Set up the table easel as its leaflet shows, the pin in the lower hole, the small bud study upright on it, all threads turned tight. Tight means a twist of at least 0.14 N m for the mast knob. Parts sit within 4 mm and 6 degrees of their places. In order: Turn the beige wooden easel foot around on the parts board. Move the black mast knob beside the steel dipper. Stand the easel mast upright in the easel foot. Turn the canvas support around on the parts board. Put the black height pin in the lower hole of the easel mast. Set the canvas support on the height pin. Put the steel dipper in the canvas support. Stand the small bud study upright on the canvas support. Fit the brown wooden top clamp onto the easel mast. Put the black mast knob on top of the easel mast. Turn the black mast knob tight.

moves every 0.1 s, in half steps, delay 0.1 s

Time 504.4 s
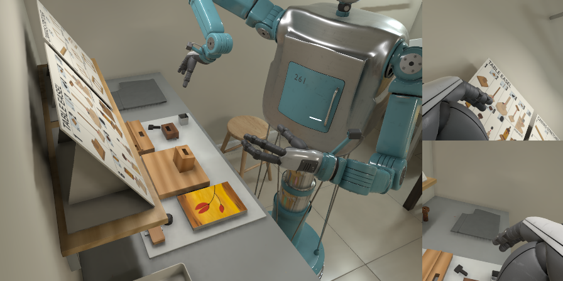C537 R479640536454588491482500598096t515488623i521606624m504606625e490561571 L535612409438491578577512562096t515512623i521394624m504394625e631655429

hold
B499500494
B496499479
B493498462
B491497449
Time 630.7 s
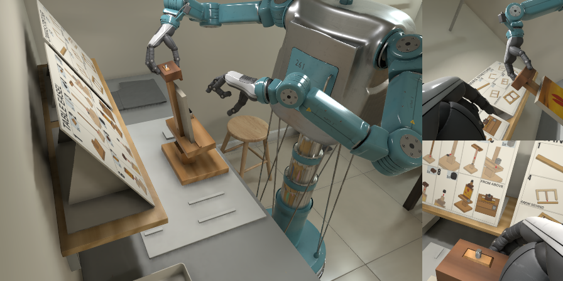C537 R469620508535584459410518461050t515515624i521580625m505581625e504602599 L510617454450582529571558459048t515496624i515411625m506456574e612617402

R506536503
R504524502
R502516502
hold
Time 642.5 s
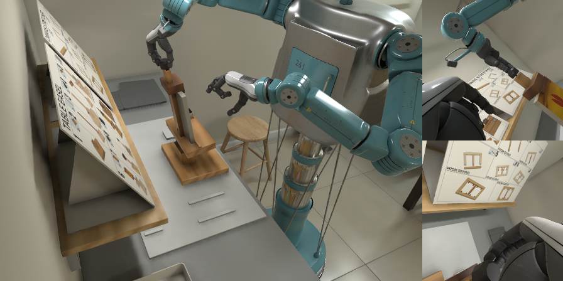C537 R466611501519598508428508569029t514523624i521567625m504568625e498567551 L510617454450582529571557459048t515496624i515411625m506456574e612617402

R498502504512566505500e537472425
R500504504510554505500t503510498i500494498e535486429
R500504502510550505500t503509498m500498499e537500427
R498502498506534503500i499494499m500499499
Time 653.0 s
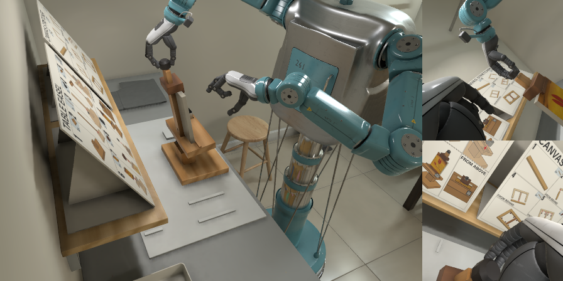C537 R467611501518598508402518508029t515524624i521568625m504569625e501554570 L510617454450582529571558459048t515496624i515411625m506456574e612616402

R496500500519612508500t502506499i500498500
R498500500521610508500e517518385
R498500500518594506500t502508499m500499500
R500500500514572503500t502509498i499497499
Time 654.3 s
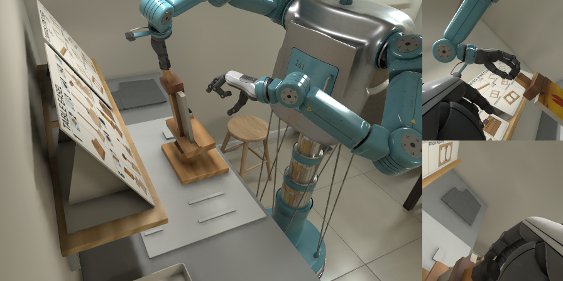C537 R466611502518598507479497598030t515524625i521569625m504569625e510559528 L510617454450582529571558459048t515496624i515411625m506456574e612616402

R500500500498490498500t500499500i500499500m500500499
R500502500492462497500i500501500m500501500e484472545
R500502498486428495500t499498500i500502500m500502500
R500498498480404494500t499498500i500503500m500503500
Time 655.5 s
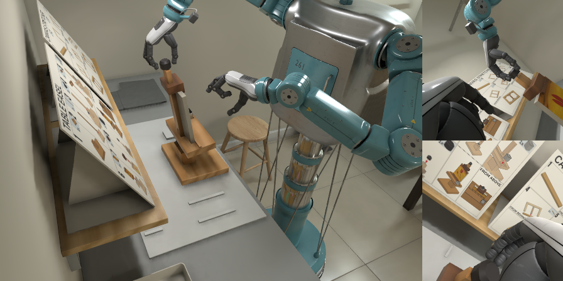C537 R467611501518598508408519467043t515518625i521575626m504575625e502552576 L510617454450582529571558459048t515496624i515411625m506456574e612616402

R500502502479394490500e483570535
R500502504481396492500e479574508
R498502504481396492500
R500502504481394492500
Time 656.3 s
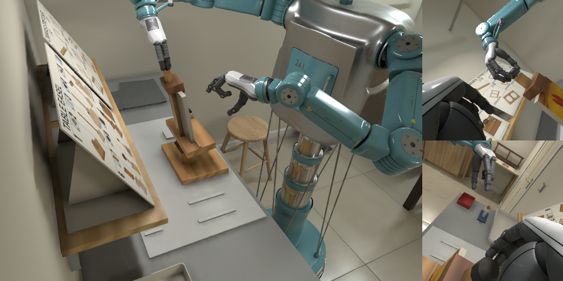C537 R467611502518598507532501405042t515519625i521575626m504575625e495575571 L510617454450582529571557459048t515496624i515411625m506456574e612616402

hold
R500500502502500500500
hold
hold
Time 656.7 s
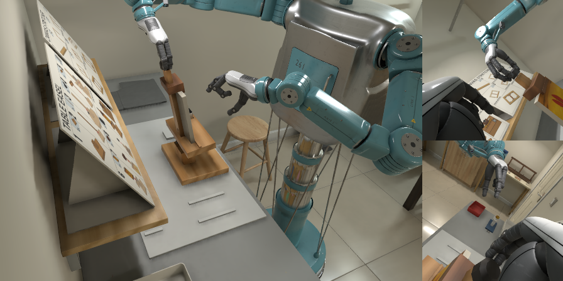C537 R467611502519598507539499408042t515519625i521575626m504575625e495576569 L510617454450582529571558459048t515496624i515411625m506456574e612616402

hold
R500500500500502500500t500502500i500497500m500498500
R500500500502504500500t500506500i500493500m500495500
R500500500502506500500m500495500
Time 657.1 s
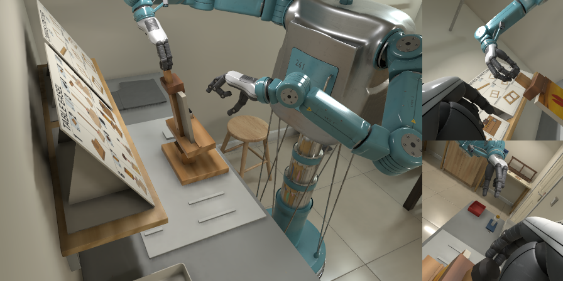C537 R467611502519598507539499408041t515519625i521575626m504575625e495575569 L510617454450582529571558459048t515496624i515411625m506456574e612616402

R500500500502506502500t500505500m500495500
R500500500500506502500t500505499i500496499m500499499
R500500500502514500500t501510498i500493498m500498499
R500500500510550503500t501511497i499492498m500498499e507484551
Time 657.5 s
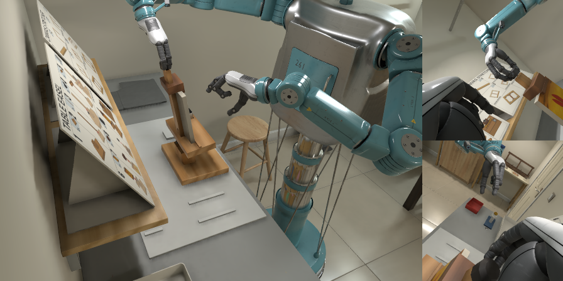C537 R467611502518598507535501406031t515523625i521570626m504570625e495575570 L510617454450582529571558459048t515496624i515411625m506456574e612616402

R498500498517586508500
R500500500517602508500t502511497i499491498m500496499
R500498498517606508500t502512498i500490498e520458548
R500498496517606508500t502512497
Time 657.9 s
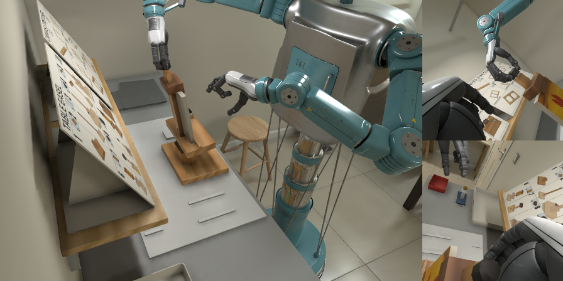C537 R467612502518598508483511402029t515525624i521569625m504569625e497571582 L510617454450582529571558459048t515496624i515411625m506456574e612616402

R500500496517604508500
R500500496520606506500t502511498i499492498m500498500e507448465
R498500498520610506500t502509498i499493498
R496500498519610508500i499494499m500499500
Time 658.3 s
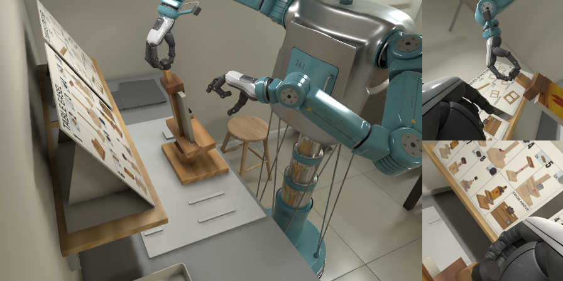C537 R467612501518598508420520443029t515525624i522568626m504569625e500561582 L510616454450582529571558459048t515496624i515411625m506456574e612616402

R496500498521610508500t502508499i499495499e507462404
R498500500521610508500t502507499
R498500500521612508500t502507499i499496499
R498500500521612508500t502506499m501500500e515504385
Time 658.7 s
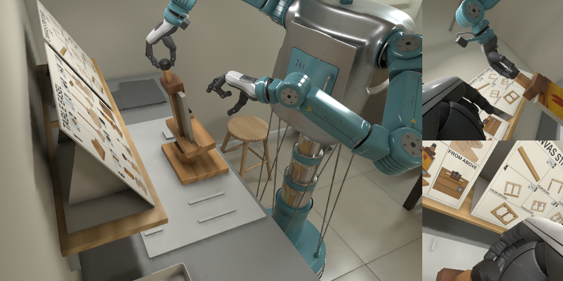C537 R467612501518598507404516520030t515523625i521568626m504569625e501553564 L510617454450582529571558459048t515496624i515411625m506456574e612616402

R498500500521608508500t502505499i500497499
R498500500518592506500
R500500500514570503500
R502502502512558503500t502507499i500496499m500498499e521520430
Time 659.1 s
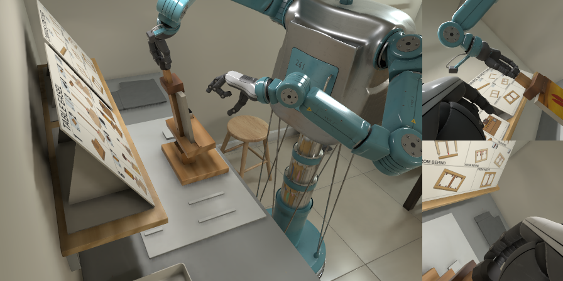C537 R466612501518598507444504583030t515524624i521568625m504570625e504556542 L510617454450582529571558459048t515496624i515411625m506456574e612616402

R502502502512552503500t502509498i500495499e535508425
R500498498506536505500t502510498i499494499m500497499
hold
R498498502500502500500
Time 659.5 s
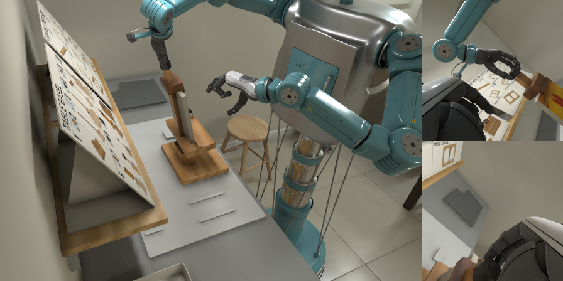C537 R466612501518598507478497597029t516525624i521568625m504569625e509560529 L510617454450582529571558459048t515496624i515411625m506456574e612616402

Ri500494499
hold
Rt501508498i500495499
Rt501507499m500498499
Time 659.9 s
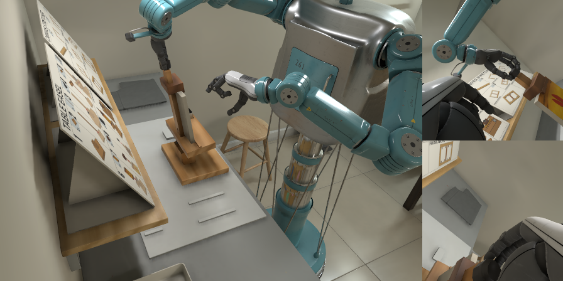C537 R466612501518598507479497598029t516525624i521568625m504569625e509560528 L510617454450582529571558459048t515496624i515411625m506456574e612616402

Rt501506499i500496499
R500498500500498500500t500504500i500498500m500499500
R500498500498492500500t500501500i500499500m500499500
R500500500496476498500t500499500i500501500m500501500
R500500500488442495500i500501500m500502500e484460565
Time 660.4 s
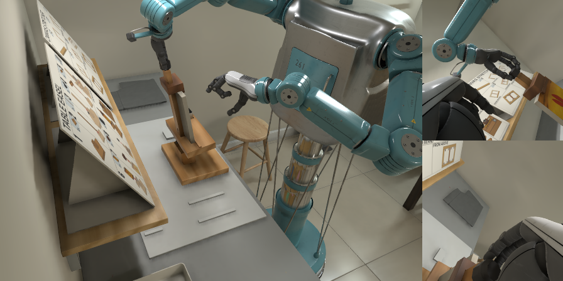C537 R466612501518598508474497597030t516524625i521568626m504570625e509559529 L510617454450582529571558459048t515496624i515411625m506456574e612616402

R502500498483412492500t500498500i500502500m500503500
R502498498479398492500t500498500i500503500m500503500
R502498500479392492500t499495500i500507500m500504500
R504500498479390492500i500505500e488480613
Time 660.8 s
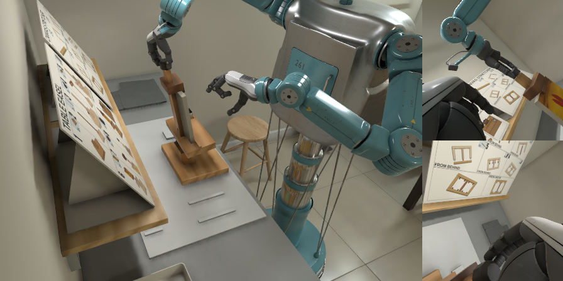C537 R466612501518598507422510562035t516521625i522571626m504573625e506550546 L510617454450582529571558459048t515496624i515411625m506456574e612616401

R504500498479392492500
R504500500479392492500t500499500
R502500502479390492500e489532601
R502502502481390492500
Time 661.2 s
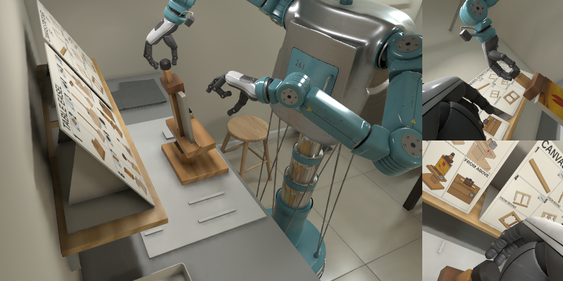C537 R467611501518598507403519484042t515518625i522575626m504575625e503550569 L510617454450582529571558459048t515496624i515411625m506456574e612616402

R502500502481392490500
R500502502481394490500
R498502502479396492500e480580522
R500502504481396492500
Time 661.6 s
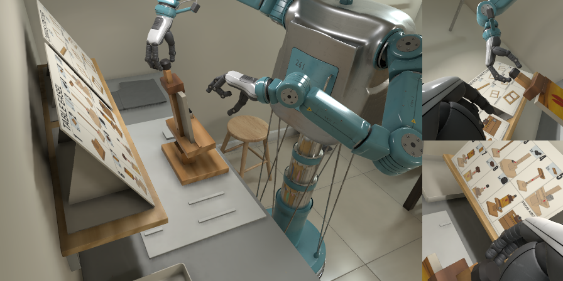C537 R467611501518598508445517418042t516518625i522575626m504575625e500560584 L510617454450582529571558459048t515496624i515411625m506456574e612616402

R499502506481394492500
R500500500481392492500
R500502500481396492500
R500502500486430495500
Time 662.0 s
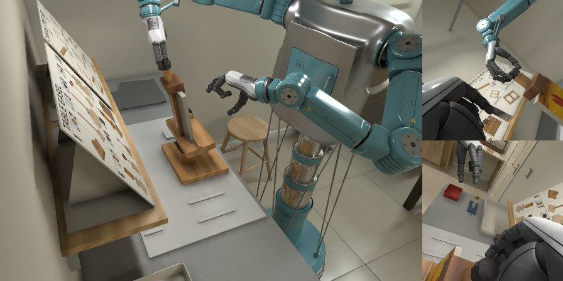C537 R467611502519598508518504402042t516518625i522575626m504575625e496573578 L510617454450582529571558459048t515496624i515411625m506456574e612616402

R500502500494472499500
R502500502500494502500
R502500502
Rt500503500i500496500m500498500
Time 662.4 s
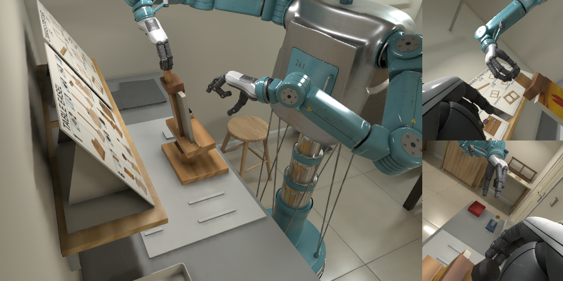C537 R467611502518598507539499408042t516518625i522575626m504575625e495575569 L510617454450582529571558459048t515496624i515411625m506456574e612616402

R498500498502502500500t500506500i500494500m500495500
R500500500502504500500t500506500i500494500
R500500502502506500500t499505500m500495500
R500500502500506500500t500504499i499496499m500499500
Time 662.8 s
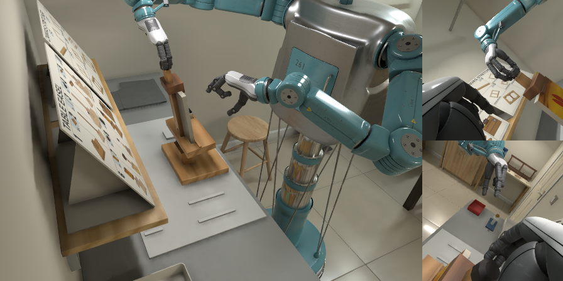C537 R467611502518598508538500407033t516523625i522570626m504571625e495575569 L510617454450582529571558459048t515496624i515411625m506456574e612616402

R500500500500506500500t500509498i499492498m500498499
R500500500502512500500t501512497i499491498m500498499
R500500500510546505500t501511497
R500500500515584507500t502509498e513474576
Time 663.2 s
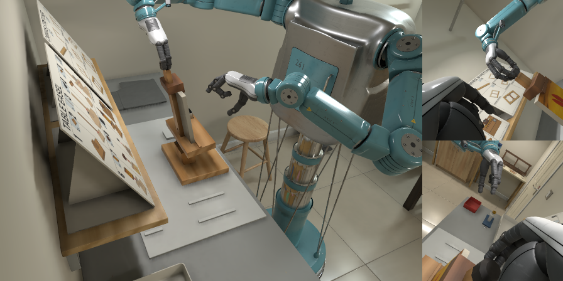C537 R467612502519598508529502404029t514525624i521569625m504570625e495575571 L510617454450582529571558459048t515496624i515411625m506456574e612616402

R500500500517602508500m500497499
R500500498517606508500t502511498i500490498
R500500496519606508500t503513497m500496499e516450520
R500500496520604506500t502512498m500497500
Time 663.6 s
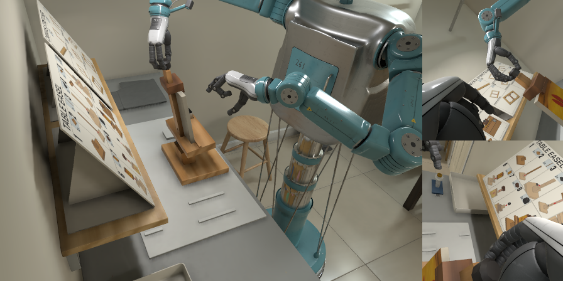C537 R467612502518598508458515411029t514524624i521568626m504569625e498569584 L510617454450582529571558459048t515496624i515411625m506456574e612616402

R498500498519606508500t503511498i499492498m500498500
R498500498519608508500t502510498
R498500498519610508500t502508498i499494498m500499499e505454426
R496500498519610508500t502506499i499495499m500500499
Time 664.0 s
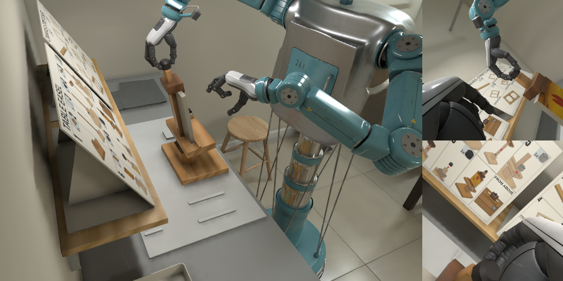C537 R467612501519598508407520468029t515524624i521568625m504569625e500559579 L510617454450582529571558459048t515496624i515411625m506456574e612616402

R496500500521610508500i500496499
R498500500521610508500t502508498i500495499e512486391
R498500500521610510500t503511498i500493499m500498500
R498500500519610510500t503513497i499492498
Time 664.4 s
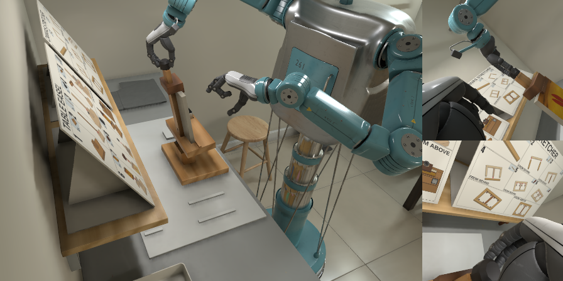C537 R466612502519598508413513548030t515524624i522568625m504569624e501553558 L510617454450582529571558459048t515496624i515411625m506456574e612616402

R500500500517594508500t503513497i499491498
R500500500514572505500t502511498i499492498e515528423
R500502502512560503500t502509498i499493498e523518430
R500502504512556503500t501505499i500495499m500499500e535510427
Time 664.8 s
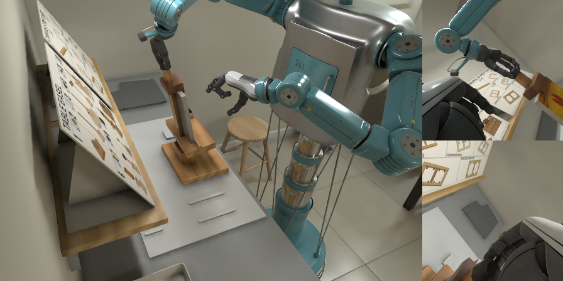C537 R466612502518598507459501591029t515525624i521568625m504569625e505558539 L510617454450582529571557459048t515496624i515411625m506456574e612616402

R500500500508536503500
R498498498t502507499
Rt502506499i499496499
hold
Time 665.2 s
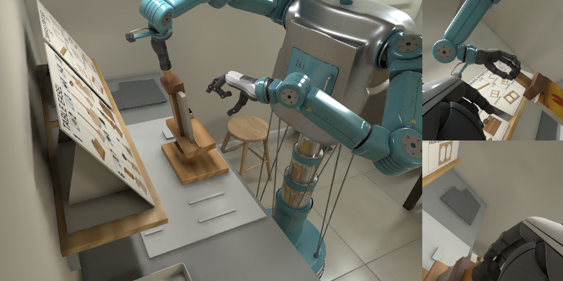C537 R466612502518598508479496598029t515524624i522568625m504569625e509560528 L510617454450582529571558459048t515496624i515411625m506456574e612616402

hold
R500500500498494500500t501504499i500497499
R500500500496484500500t500502500i500499500m500499500
R500500500490454497500t500499500i500501500m500501500e485466553
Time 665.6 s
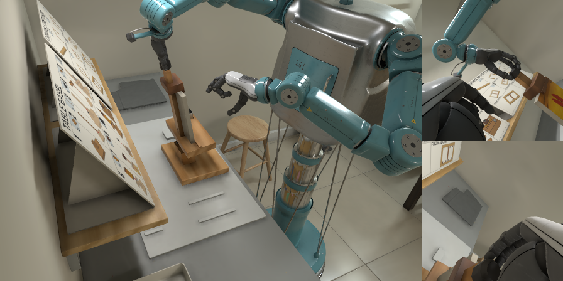C537 R466612502518598508476497597030t516524624i521568625m504569625e509559529 L510617454450582529571558459048t515496624i515411625m506456574e612616402

R500500498484422495500i500501500m500502500
R500498498481404492500t499498500i500502500m500503500
R504498500481396492500t499498500i500503500m500503500
R504500500479392492500t499495500i500506500m500504500
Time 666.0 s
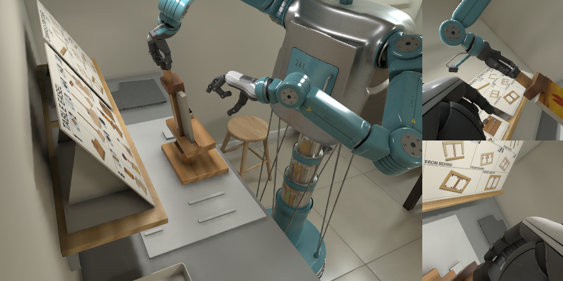C537 R466612501518598508427508568034t516522624i521570625m504572625e506551544 L510617454450582529571558459048t515496624i515411625m506456574e612616402

R504500498479390492500e488494613
R502500500479390492500t500498500
R504500500481392490500
R502500500481392490500e490542591
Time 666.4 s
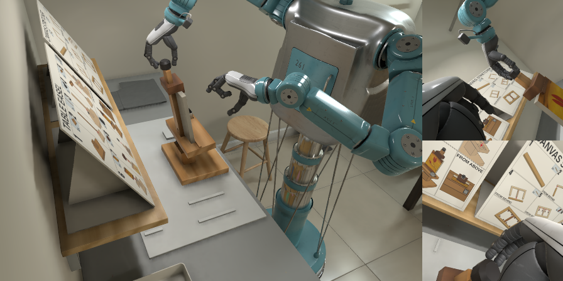C537 R467611501518598507402519493042t515518624i521575625m504575625e503549567 L510617454450582529571558459048t515496624i515411625m506456574e612616402

R502502502479390492500
R500502502479392492500
R500502502481396490500e483576531
R498502504481396490500
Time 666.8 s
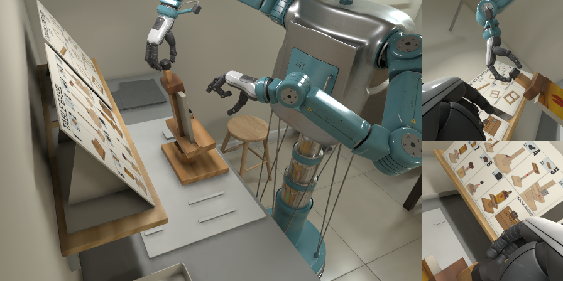C537 R467611501518598508438517423042t515518624i521575625m504575625e500560584 L510617454450582529571558459048t515496624i515411625m506456574e612616402

R498502504481396492500
R500500502481394492500
R502502502481390492500
R500502500482412494500
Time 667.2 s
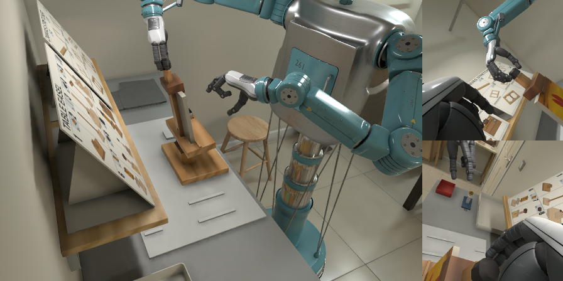C537 R467611502519598508510506401042t515518624i521575625m504575625e496572580 L510617454450582529571558459048t515496624i515411625m506456574e612616402

R500502498490456497500
hold
hold
hold
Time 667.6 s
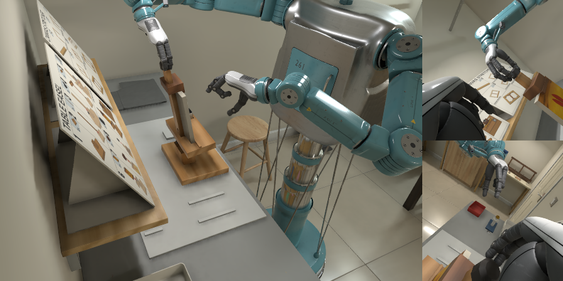C537 R467611502519598507539499408042t515518624i521575625m504575625e495576569 L510617454450582529571558459048t515496624i515411625m506456574e612616402

R500500500502502500500t500506500i500495500m500495500
R500500500502504500500
R500500502502506500500i500495500m500495500
Ri500498500m500499500
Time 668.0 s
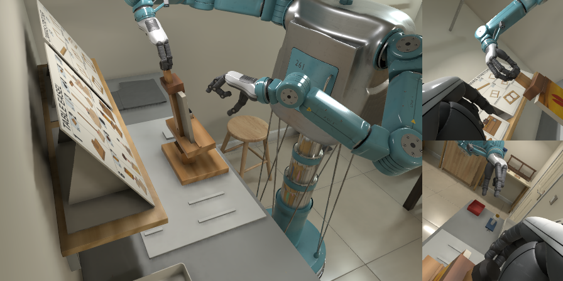C537 R467611502519598507537500407033t516523625i521571625m504571625e495575570 L510617454450582529571558459048t515496624i515411625m506456574e612616402

R498500500502506502500t500507498i500495499m500498499
R500500500502514502500t501513497i500492498m500496499
R500500500508544503500t501516496i499491497m500495498
R500500498514576505500t501514497i499491498e514476570
